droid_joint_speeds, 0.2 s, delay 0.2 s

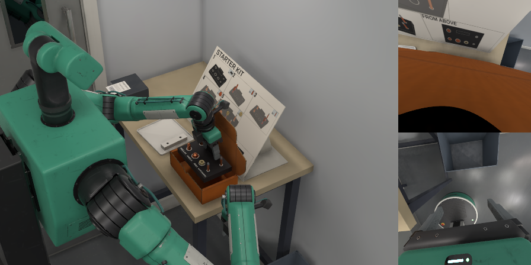R joints 31 41 -56 113 -132 95 -123, 460 -199 4, 0 0 -100, 0 -100 0, 110. L joints 44 23 -52 106 40 -105 54, 569 97 113, 21 0 -98, -4 -100 -1, 55. Torso joints 745. Base. Camera -272 -1095 1436, 42 63 -65, 83 -56 0

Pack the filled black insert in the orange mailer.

[0.00, 0.00, 0.00, 0.00, 0.00, 0.00, 0.00, 0.00, -0.18, 0.07, -0.08, -0.04, -0.13, 0.24, -0.08, 0.64, 0.000, 0.000, 0.000, 0.00]
